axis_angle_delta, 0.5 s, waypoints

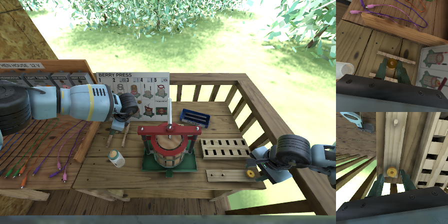R 354 -358 48, 0 0 -100, 95 32 0, 45. L 544 278 74, -5 56 -83, 100 8 -1, 26. Base. Head 0 48. Camera 208 0 588, 67 0 -75, 0 -100 0

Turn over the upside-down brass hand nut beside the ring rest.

left position: -0.1 -0.2 -4.0; rotation: 1.00 0.04 0.02 11.0; gripper: 0.1
base: 0.0 0.0 0.0
